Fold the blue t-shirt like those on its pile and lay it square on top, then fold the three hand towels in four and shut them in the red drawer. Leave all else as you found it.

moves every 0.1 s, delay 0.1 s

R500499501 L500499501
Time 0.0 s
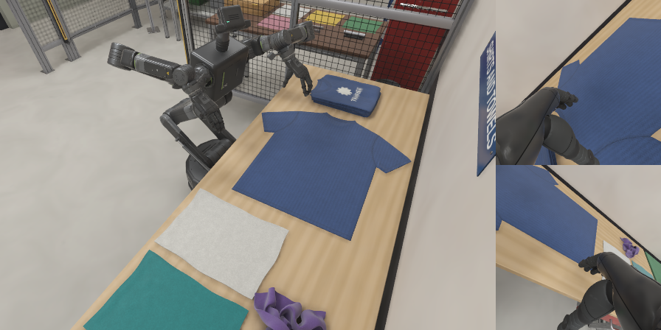C546 R460696504500600500581500441096t515488623i521606624m504606625r487607622l472604602e367644547 L553686551500600500419500559096t515512623i521394624m504394625r487393622l472396602e570654635

R500497502 L500497501
R499492502e496501495 L499491502e500501498
R499485502e493497491 L498485503499500499500e499499497
R499480502499500499500e493490489 L498480502e497494498
R499477502e494485489 L499476502e495489498
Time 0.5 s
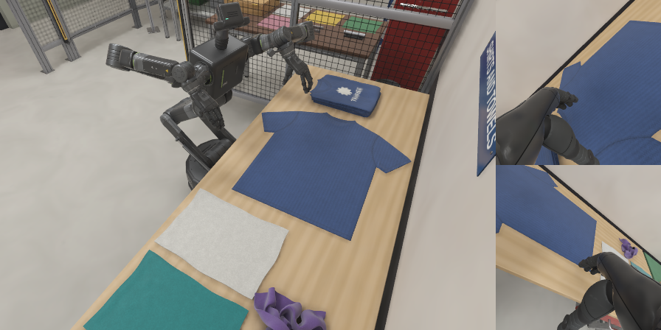C546 R459692504500600500581500441096t515488623i521606624m504606625r487607622l472604602e366644546 L552681552501600499419501559096t515512623i521394624m504394625r487393622l472396602e569654634

R499473502e495484489 L499473502e494487498
R500474501e496483490 L500475502e494486499
R501477501e497482491 L501478501e494485500
R501479501e497482492 L501479501e494485500
R500480501e497482493 L500481501e495485500
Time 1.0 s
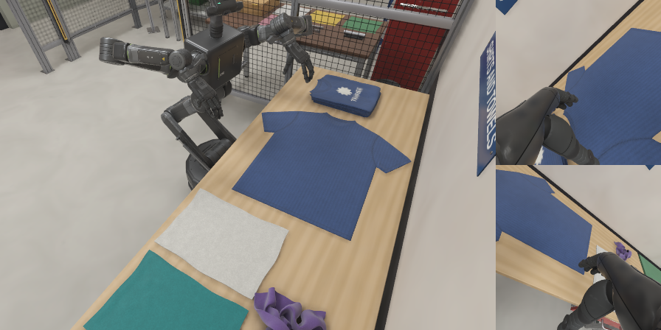C546 R459679505501600500581499441096t515488623i521606624m504606625r487607622l472604602e363635540 L552668552501600499419501559096t515512623i521394624m504394625r487393622l472396602e566647634

R500479501e498481493 L500480501e495484500
R501478501e498481493 L501479501e494484500
R501478501e499482493 L501478501e495484500
R501479501e498482494 L501480501e495484500
R501480501e499482494 L501480501e495484500
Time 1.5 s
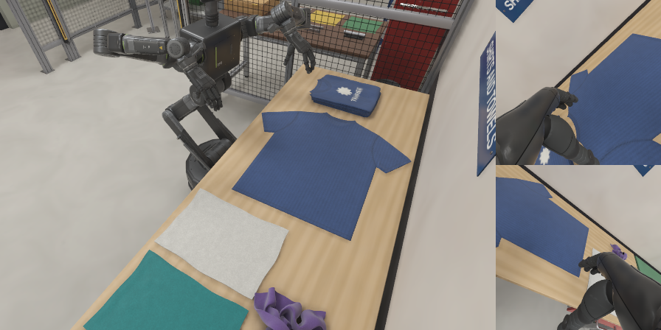C546 R459668505501600500581499441096t515488623i521606624m504606625r487607622l472604602e362625536 L552657552501600499419501559096t515512623i521394624m504394625r487393622l472396602e564639634

R501479500e499482494 L501479501e495484499
R501477501e499483494 L501478501e495484498
R501478501e499483494 L501479500e495485498
R501477501e500482494 L501478500e495484498
R501477500e500482494 L501479500e496485497
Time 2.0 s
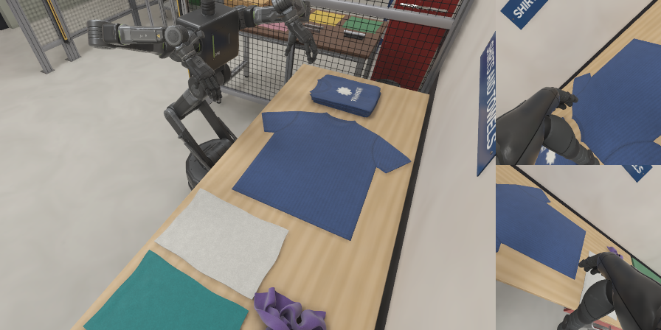C546 R459657505501600500581499441096t515488623i521606624m504606625r487607622l472604602e362615533 L552646552501600500419501559096t515512623i521394624m504394625r487393622l472396602e561630634

R501478500e500482494 L501479501500500501500e496486497
R501480501500500501500e500482494 L501481501e497487497
R501483501e500482495 L501484501e497489497
R502488501e500489496 L501489501e498495496
Re500497497 L501494501e498502495
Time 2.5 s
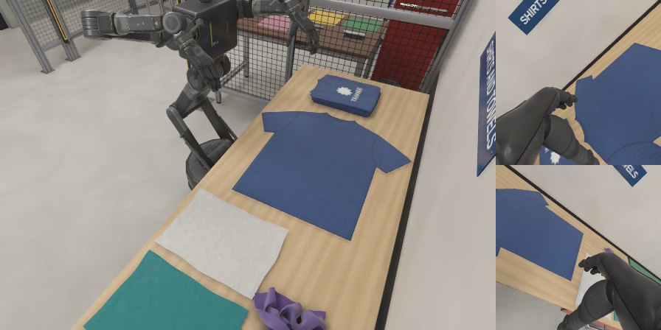C546 R459647504500600500581500441096t515488623i521606624m504606625r487607622l472604602e362605530 L552636551500600500419500559096t515512623i521394624m504394625r487393622l472396602e559623633

R501497501 Le498505494
hold
hold
L501498501500500500500
B501498501
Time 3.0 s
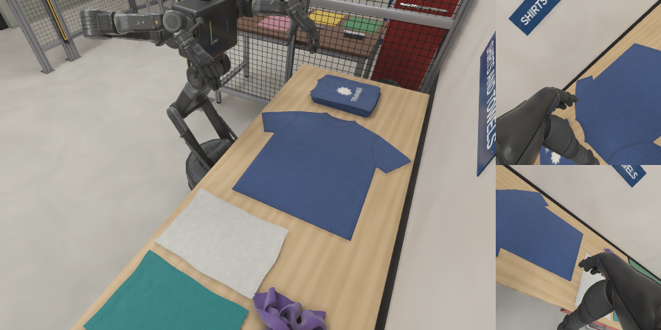C546 R459646504500600500581500441096t515488623i521606624m504606625r487607622l472604602e362604529 L552636551500600500419500559096t515512623i521394624m504394625r487393622l472396602e559624631

B503492502
B506483504
B509474505
B512466507
R499501496501500500500 B514460509
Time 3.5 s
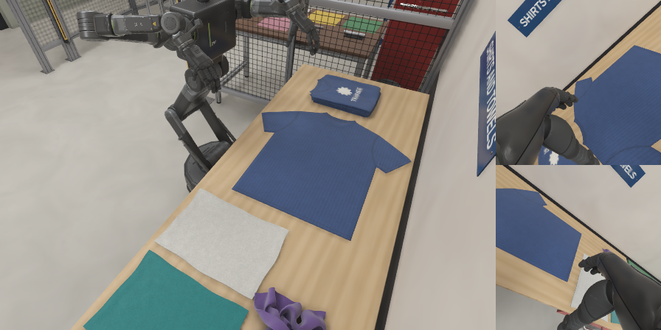C546 R459646497500600499581500442096t515488623i521606624m504606625r487607622l472604602e361604522 L551635545500600499419500558096t515512623i521394624m504394625r487393622l472396602e557624626

B516454510
B518449511
B520445512
B521444513
B522442513
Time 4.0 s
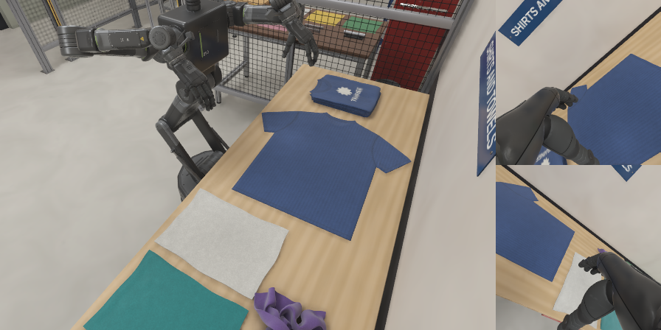C546 R456646470500600500584500445096t515488623i521606624m504606625r487607622l472604602e358605493 L546636522500600500416500555096t515512623i521394624m504394625r487393622l472396602e549624604

B521442513
B520444513
B520446513
L500499503 B518451511
B516455510
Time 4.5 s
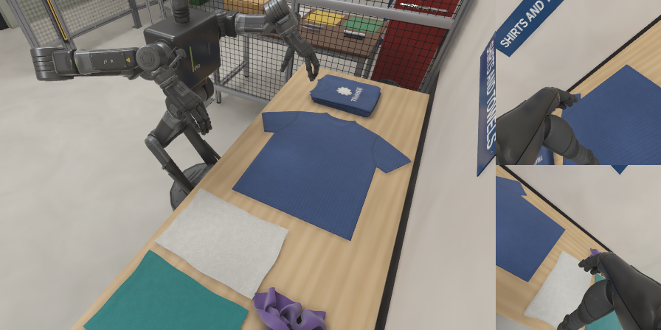C546 R455646439500600500586500449096t515488623i521606624m504606625r487607622l472604602e356604457 L543636495500600500414500551096t515512623i521394624m504394625r487393622l472396602e542624578

B513461508
B511469507
B508477505
B505485504
hold
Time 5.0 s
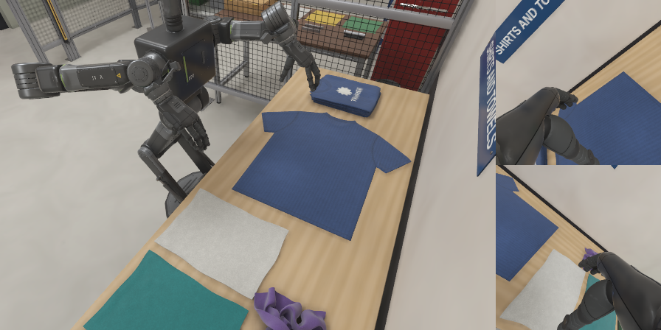C546 R455647421500600500587501452096t515488623i521606624m504606625r487607622l472604602e355604435 L541636480500600500412500548096t515512623i521394624m504394625r487393622l472396602e538624562

hold
hold
hold
hold
hold
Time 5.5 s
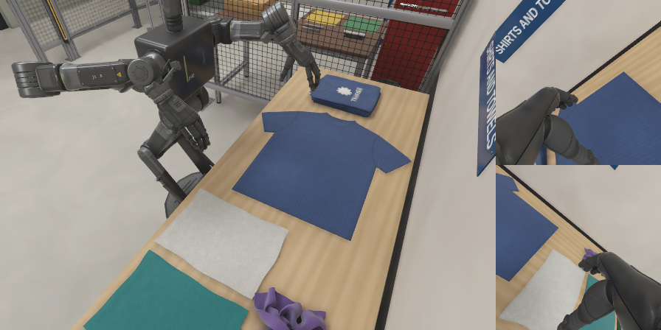C546 R455646422500600500588500452096t515488623i521606624m504606625r487607622l472604602e355604433 L541636480500600500412500548096t515512623i521394624m504394625r487393622l472396602e537624560

hold
hold
hold
hold
hold
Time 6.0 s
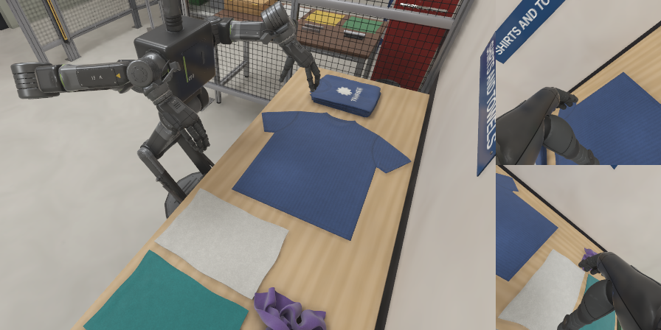C546 R455646421500600500588500452096t515488623i521606624m504606625r487607622l472604602e355604433 L541636480500600500412500548096t515512623i521394624m504394625r487393622l472396602e537624560

Re500504498
Re501512494
Re502517491
R502501502t500503501i500497501m500497500r500497500l500498501e504518489 L501501503t500497501i500503501m500503500r500503500l500502501
R508507504t500508501i500492501m500491500r500491500l500494503e508515487 L503509510500499500500t500492501i500508501m500509500r500509500l500506503e504497513
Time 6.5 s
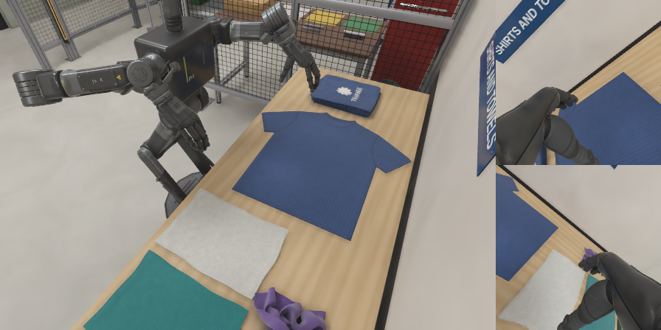C546 R455646421500600500588500452096t515488623i521606624m504606625r487607622l472604602e356609431 L541636480500600500412500548096t515512623i521394624m504394625r487393622l472396602e537624560

R514515507t500512501i500489501m500488500r500488500l500492504 L506518517500498500500t500488501i500511501m500512500r500512500l500508504e507495524
R517520509t500512500i500488500m500488500r500488500 L507522521500498500500t500488500i500512500m500512500r500512500e508499528
R518521509t500511500i500489500m500488500r500488500l501495502 L506524522500497500500t500489500i500511500m500512500r500512500l500504502e507506525
R519522509t500512500i500489500m500488500r500488500l501493503 L505525523500497500500t500488500i500511500m500512500r500512500l501507503
R519523509t500514500i500488500m500488500r500488500l500489503 L505527523500497501500t500486500i500512500m500512500r500512500l501512503
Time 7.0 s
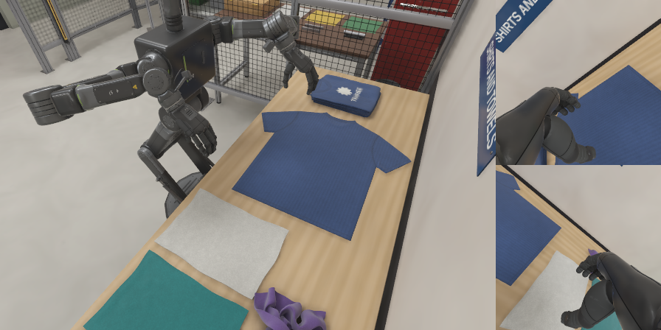C546 R462656424499600500588501452069t515504624i521588626m504589625r488589622l472595607e363617423 L544646489501600500411501545069t515496624i521412626m504411625r488411622l472404607e540624571

R518523509t500507500i500494500m500493500r500494500l500490502e534565478 L505527524500497501500t500494500i500506500m500507500r500507500l501512502
R518524509t501512499i500495499r500495500l500490500 L504528526500497500500t500488499i500505500r500505500l500510500
R519524510t500499500i500498500m500498500l500499500 L503528527500497500500t499500500m500502500l499500500
R518525512t500502500i500496500m500496500r500496500l500496500 L502528528500497500500t500497500i500504500m500504500r500503500l500503500
R517525512t500514498i500491499m500494499r500498500 L502529529500497500500t501488498i500508499m500505499l500503500
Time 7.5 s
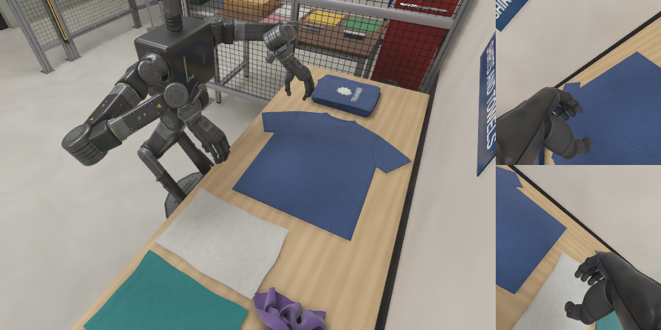C546 R472669428500600500587501452047t515517624i521578625m504579625r488579622l472583609e380645413 L546662502500600500408500540047t515483624i521422626m504421625r488421622l472417609e542634584

R516525512t500501500i500498500m500498500l500498500 L501530529500497500500t503471493i500516497m500509498
R514525512t501512498i500494499m500496499l500499500 L500529529501497500500t500495500i500503500m500502500
R513526512t500493501i500504501m500501501 L499529529501496500500t499512502i500494501m500498501
R512526512m500501500 L499530530500496500500e493512529
R511525513t499492501 L499530530500495500500e492512529
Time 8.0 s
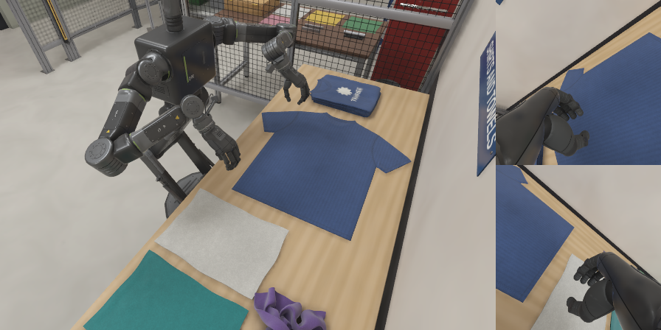C546 R480684434499600500588501452036t516523624i521574625m504575625r488577622l472579609e391659414 L546678517500600500406500534035t515476624i521427625m504425625r488423622l473421609e541644600

R511523514i500501500 L498529532500494500500e491511529
R511524515 L497529533500493501500t500501500e490511530
R511523515 L496528535500492501500e488509530
R510522515 L495526535500492500500
R509521514 L493526534500492500500
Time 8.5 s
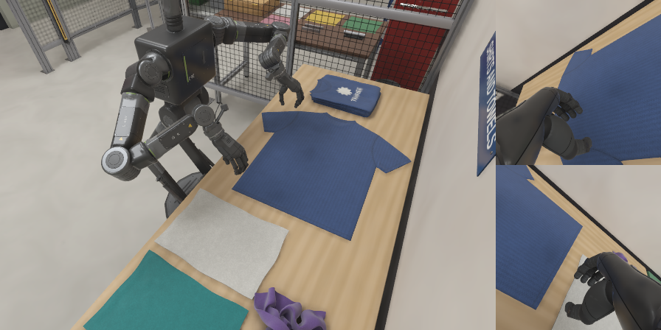C546 R487697442499600500588501452043t515518624i521576625m504576625r488577622l472579609e397670418 L544694534500600500402500522044t515483624i521424625m504424625r488423622l473422609e536649616

R509522513 L492526533500492500500
R508522512 L490526532501493500500
R506521510 L489526529501493500500
R505522507 L487526525500493500500
R503522505 L486525521500493500500
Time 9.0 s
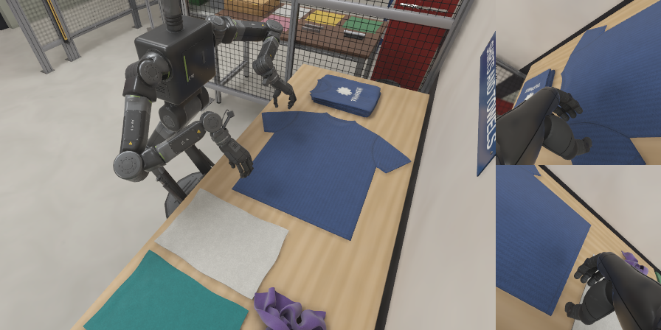C546 R491709448499600500588501452043t515518624i521576625m504576625r488577622l472579609e402679422 L540708551500600500400500508044t515483624i521424625m504424625r488423622l473421609e528653630

R501523503 L484525518500494500500
R500523501 L484524515500495500500
R500524500 L483524513500496500500
R500524500 L483524512500496500500
R500523500 L484523511500496500500
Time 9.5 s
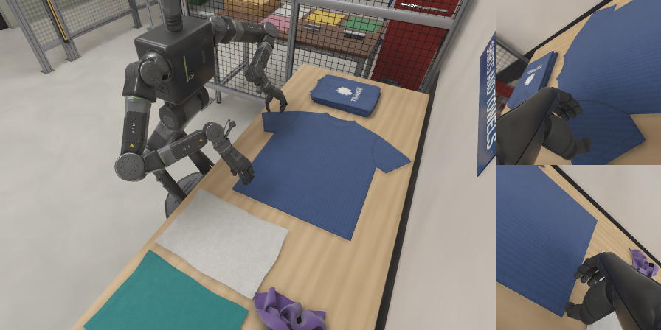C546 R491722449499600500588501452043t515518624i521576625m504576625r488577622l472579609e400684426 L531722560500600500400500498044t515483624i521424625m504424625r488423622l473421609e523658635

R500520499 L485520509501497500500
R500512500 L491511505
hold
hold
hold
hold
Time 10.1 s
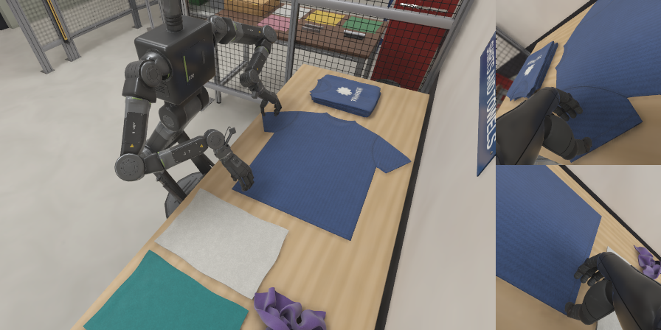C546 R492728449500600500588500452043t515518624i521576625m504576625r488577622l472579609e398686428 L526728563500600500400500495044t515483624i521424625m504424625r488423622l473421609e520662636

R500499499
hold
R500498499 L501499499
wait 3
R500504499 L500503500
R500509498 L499508500
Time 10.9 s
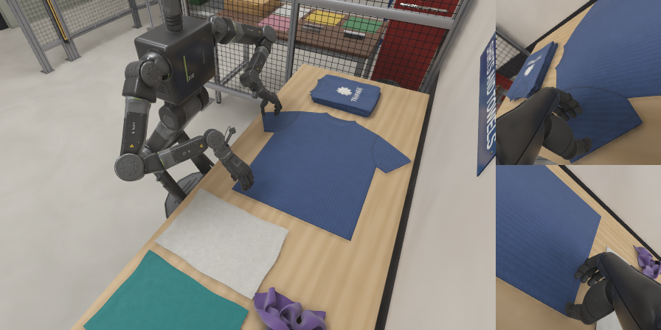C546 R492728449500600500588500452043t515518624i521576625m504576625r488577622l472579609e398686428 L526728563500600500400500495044t515483624i521424625m504424625r488423622l473421609e520662636

R499513497500500499500 L499512500499499500500
R498513497 L499512499
R499510497 L500509499
R500507498 L500506500
R500504500 L500503500
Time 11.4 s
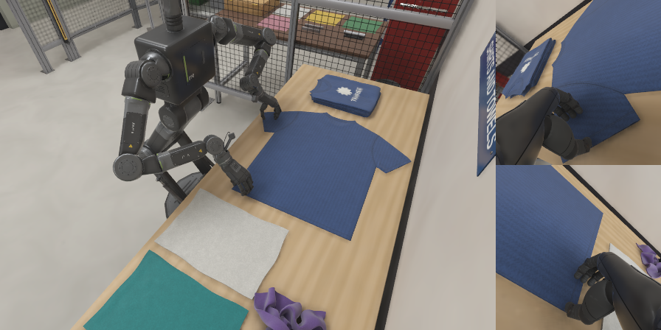C546 R491734447501600500588499452043t515518624i521576625m504576625r488577622l472579609e396687429 L526734563500600500400500494044t515483624i521424625m504424625r488423622l473421609e520665635

R500503500 L500502500
R500502500 L500502500
R500502500 L500503500
R500503500 L500503499
R500503500 L500502499
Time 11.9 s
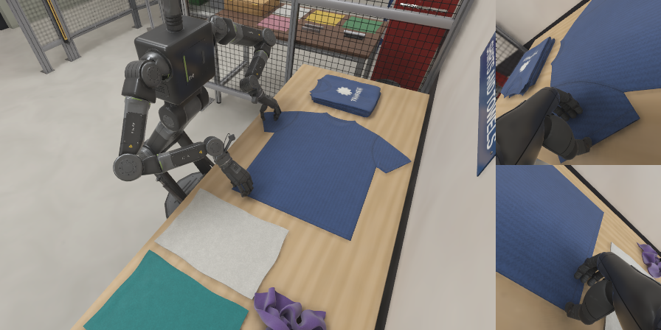C546 R491736447501600500588499452043t515517624i521576625m504576625r488577622l472579609e395687429 L526736563500600499400500494044t515483624i521424625m504424625r488423622l473421609e519665635

R500503500m500500501 L500502500
L500503500
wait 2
R500504500i500501500m500501501 L500502500
hold
R500503500 Lt501500500
hold
Rt501501500
hold
Ri501501500
hold
Li500501500
Rm500502500 Lt501500501
Rm500501500r500499500
Rt500505500i500496500m500496500r500495500l500496500 L501503500t500495500i500505500m500505500r500505500l500505500
R502503499 L502503500t500494500
R503503498i500495500r500495500l500496500 L503502500i500505500m500505500r500505500l500505500
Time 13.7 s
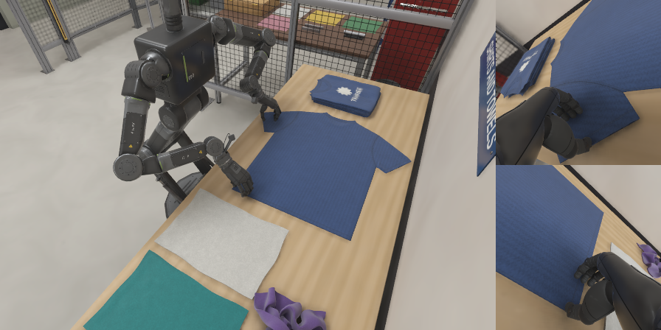C546 R491736447501600500588499452043t515518624i522576625m504576625r488576622l472578609e396687430 L526736562500600499400500494042t515482625i521425625m504425625r488424622l473422609e519666635

R503503498t500504500i500495500m500496500r500495500l500496500 L504502500t501494500i500506500m500505500r500505500l500505500
R502503498t500504500i500496500m500496500r500495500l500496500 L504502500t501495500m500505500r500505500l500505500
R502503498t500504500i500496500m500496500r500495500l500495500 L504502501t501494500i500506500m500505500r500505500l500505500
R503503498t500505500i500495500m500496501r500495500l500495500 L504502501t500494500i500506500m500505500r500505500l500505500
R503503498t500505500m500496501r500495500l500495500 L504502500t500494500i500506500m500505500r500505500l500505500
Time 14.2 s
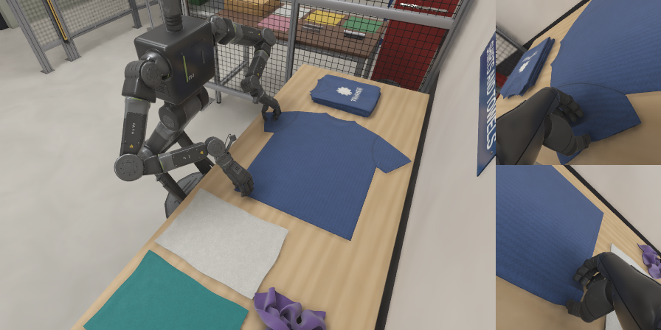C546 R492736447501600500588499452032t515522624i521569625m504569625r488567622l472571609e396687430 L527736563500600499400500494029t515477625i521432626m504433625r488432622l472431609e519665635

R502504498t500505500i500495500m500496500r500495500l500495500 L504503500t500493500i500506500m500505500r500505500l500505500
R502504498t500505500i500495500m500495500r500495500l500494500 L504502500t500493499i500507499m500505500r500505500l500505500
R502503498t500506500i500495500m500495500r500495500l500494500 L504502501t501492499i500507499m500505500r500505500l500505500
R503503498t500506500i500495500r500495500l500494500 L504502501t501493500i500506500m500505500r500505500l500505500
R503504498t500506500i500495500m500496500r500494500l500494500 L503502500t501495500i500505500m500505500r500505500l500505500
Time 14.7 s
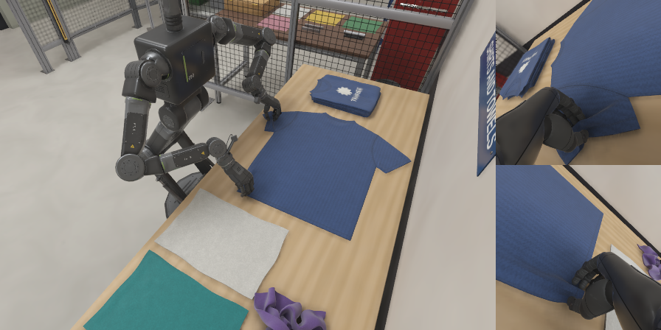C546 R494736446501600500588499452019t515528625i521562625m504562625r488560622l472563609e398688430 L529736563500600499400500494013t514468625i521441625m504440625r488440622l472439609e519664636

R502503498t500506499i500495500m500496500r500494500l501494500 L503502500t500495500i500505500m500505500r500505500l500505500
R502503498t500507500i500495500m500496501r500494500l501494500 L504502501t500493500i500506500m500505500r500505500l500506500
R503503498t500507500i500494500m500496501r500494500l500494500 L504502501i500506499m500505499r500505500l501506500
Rt500506500i500494500m500495500r500494500l500494500 L503503501t500497499i500507499m500506500r500506500l501506500
Rt501509499i500494499m500495500 Lm500506499r500505500
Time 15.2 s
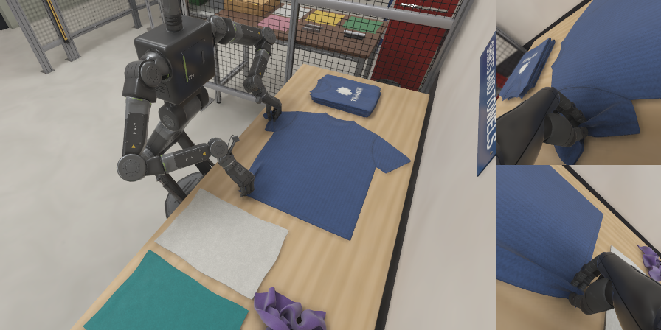C546 R495736445501600500588499452006t514534625i521555626m504556625r488551622l472553610e399688430 L530735563500600499400500494003t515465626i521448626m504447626r488448622l472447609e520664636

Rt501509499i500493498m500494500 Lm500506499
Rt501506499m500494500 L501502500t501481495i499506498m500502498
Rt501507498i499497499m500499499 Lt504464486i498514494m501506496
Rt503526490i498488495m501494496 Lt506451474i497521488m501510493
Rt506541480i497480491m501490494 Lt507451471i497524487m501512493
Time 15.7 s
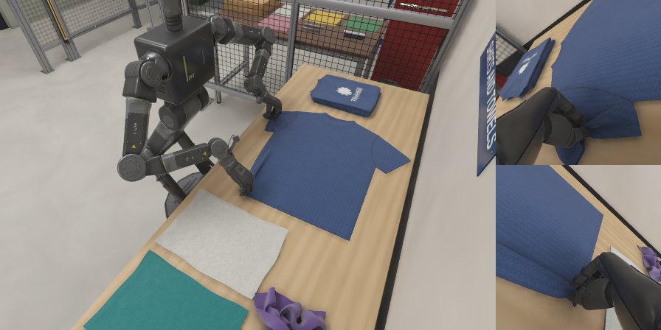C546 R496735445501600500588499452000t514536626i522551626m504551626r488547622l472549610e399688430 L531735563500600499400500494000t515465626i522450625m504449625r488452622l473451609e520664636

Rt508548472i497475487m501487493 Lt507452472i496525487m501513493
L500502501i496527486
hold
Ri497475487m502487493 Lt507456473
hold
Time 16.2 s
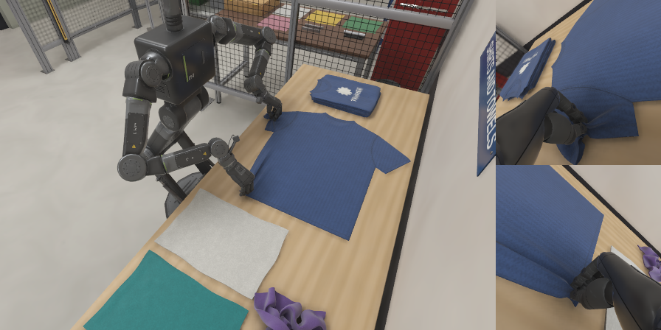C546 R496736445501600500588499452000t514539625i521551626m503552625r488547622l472549610e399688430 L531736563500600499400500494000t515459625i522448626m508448626r488452622l473451609e519664636

hold
hold
hold
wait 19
R501500498501500502500 L503495498501502501500
R503497498501500503500 L506487496501504501500
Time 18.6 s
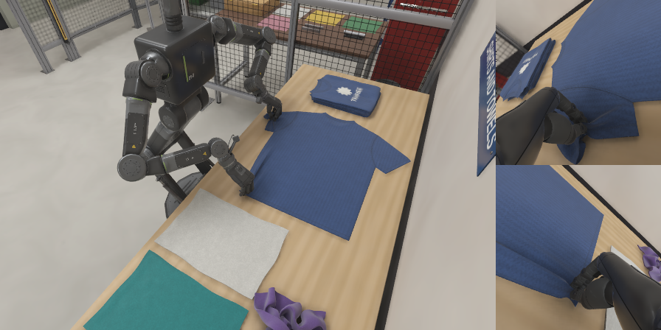C546 R495736445501600500588499452000t514540625i521551626m505552626r488547622l472549610e399688430 L531735563500600499400500494000t515459625i522448626m509448626r488452622l473451609e519664636

R505494497501500503500 L509481494500504500500
R504492497501500503500 L510479494500504500500
R504491497502500503500 L511478494500505500500
R505492497502500503500 L512477493500506501500
R506492496502500503500 L514477491500507502500
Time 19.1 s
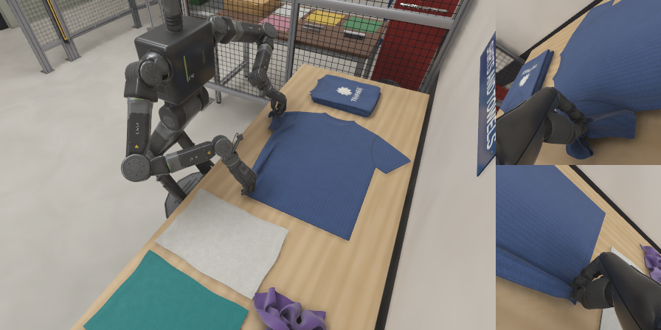C546 R497732444495600503587506452000t514540625i521551626m505552626r488547622l472549610e403687429 L536725560500600500400500503000t515459625i522448626m509448626r488453622l473451609e521659637

R506493496502500503500 L516478491500508502500
R506493496502500503500 L518479491501508502500
R506494497501500503500 L519480489501508503500
R506494497501500503500 L519480488500509503500
R506495496502500503500 L520481489500509503500
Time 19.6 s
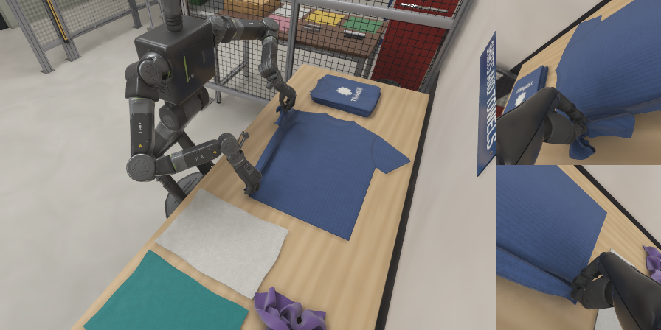C546 R501729442489599506587512452000t514540625i522551626m505552626r488547622l472549610e408686428 L545714555495600502402495517000t515459625i522448626m509448626r488453622l473451609e523653637

R506495496502500503500 L520483489501509503500
R507495496502500504500 L520484488501510504500e508490493
R506496496502500504500 L521485488501510504500
R506496495502500504500 L521486489501510503500
R506496496502500504500 L519487488501509503500
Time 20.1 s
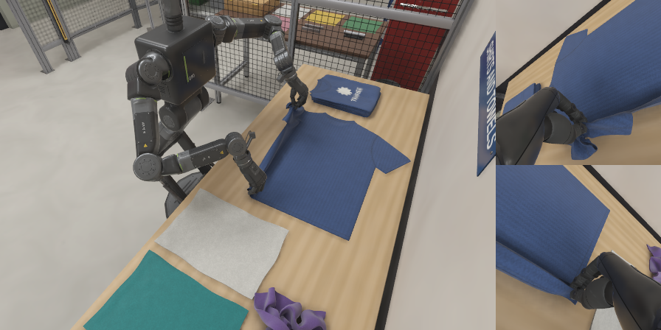C546 R504727440483598509586520453000t514540625i522551626m505552626r488547622l472549610e415685427 L556706549489599505407488535000t515459625i522448626m509448626r488453622l473451609e527648634

R506496497502500503500 L518489489501509503500
R505497497502500503500 L518490490501508503500
R505497497502500502500 L515492491500507502500
L509494494500504501500
R500499499500500501500
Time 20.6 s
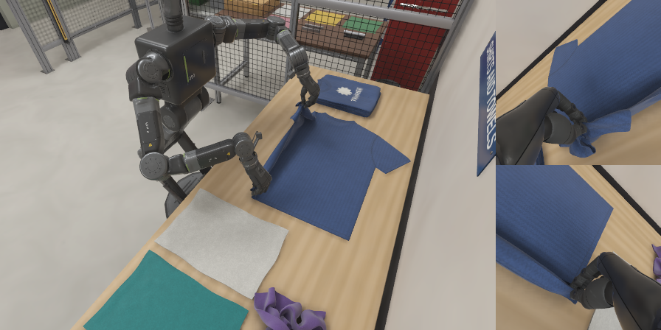C546 R507726439477596513585526453000t514540625i522551626m505552626r488547622l472549610e420684427 L566701543484598508414482548000t515459625i522448626m509448626r488453622l473451609e531647628

hold
hold
hold
hold
R498499500
L498499501
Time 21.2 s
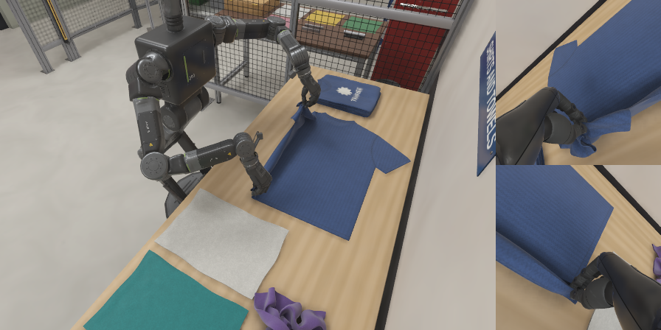C546 R507726439476596513584527453000t514540625i522551626m505552626r488547622l472549610e421684427 L566701543484598509414482548000t515459625i522448626m509448626r488453622l473451609e531647628

hold
hold
hold
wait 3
R501500499501500502500 L505501496501502501500
R504500498503500505500 L512503493502504502500
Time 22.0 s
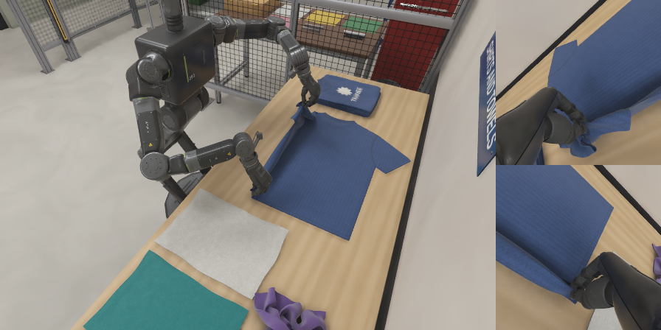C546 R507726439476596513584527453000t514540625i522551626m505552626r488547622l472549610e421684427 L566701544484598509414482548000t515459625i522448626m509448626r488453622l473451609e531647628

R506500497504500507500 L517505490502506503500
R507500496504500507500 L518506490502506503500
R507500496504500507500 L518507489502506503500
R506500497505500508500 L517507489502506503500
R505501497505500509500 L517508489502506502500e508501479
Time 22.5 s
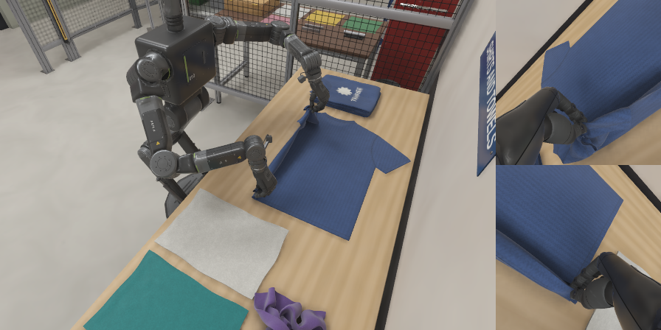C546 R510726437464591520580541456000t514540625i522551626m505552626r488547622l472549610e429683428 L575705538480597515421475556000t515459625i522448626m509448626r488453622l473451609e535649619

R506502497505500509500 L518510490502507502500
R506502497505500509500 L518511490502507503500
R506501496505500509500 L517512490502507504500
R505502496505500509500 L516513490503506503500
R505503497505500508500 L516514490504506502500
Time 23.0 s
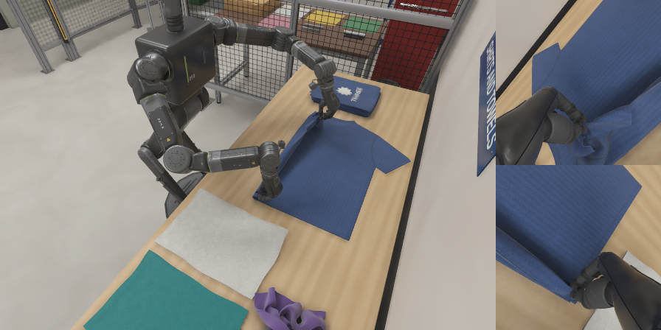C546 R513727435449581529571558461000t514540625i522551626m505552626r488547622l472549610e440680431 L585712533476595522430467564000t515459625i522448626m509448626r488453622l473451609e538651607

R504504497504500508500 L515515490504507503500
R504504497504500509500 L515515491503506503500
R504504498504500509500 L514516491503506502500
R504504498504500508500 L513517492503506502500
R503505498504500507500 L511517492503506502500
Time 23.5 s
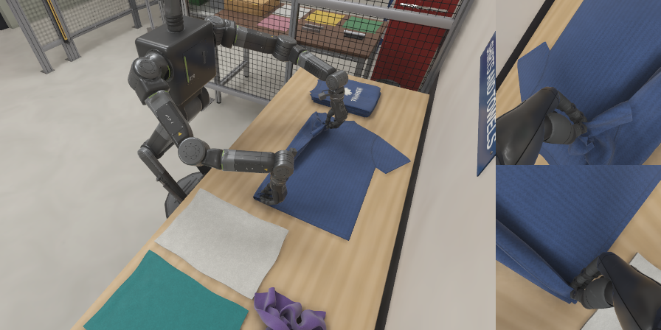C546 R515729434437569535560573466000t514540625i522551626m505552626r488547622l472549610e452675436 L593721528473591531440459569000t515459625i522448626m509448626r488453622l473451609e540654589

R502505498504500507500 L510516493503505502500
R502504499503500506500 L507513495503504501500
R501502499502500504500 L506509497502503501500
R500501500502500503500 L504507498501503501500e485494449
R499500500501500502500 L499504499e488495461
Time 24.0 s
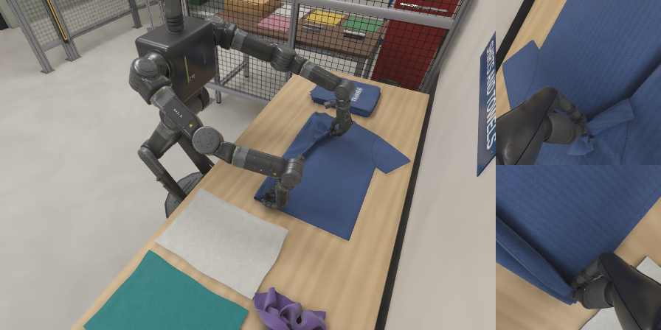C546 R517732433430559540551581471000t514540625i522552626m505552626r488547622l472549610e464669443 L598729525472588537447453571000t515459625i522448626m509448626r488453622l473451609e537655567

Le494498484
hold
hold
hold
hold
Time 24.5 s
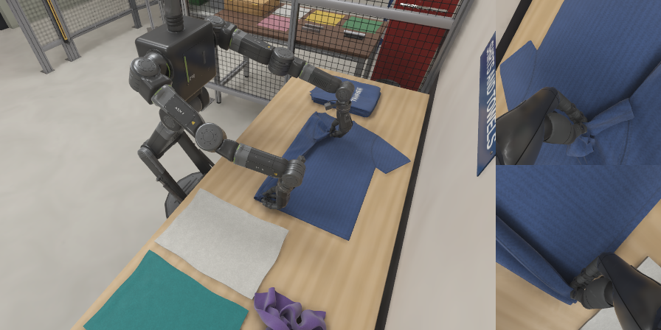C546 R517732433429558540550582472000t514541625i522552626m505552626r488547622l472549610e467667445 L599729525472588538448453572000t515459625i522448626m509448626r488453622l473451609e533654557

R498498501
hold
hold
hold
R500498500498500496500 L501498500498499498500e507501519
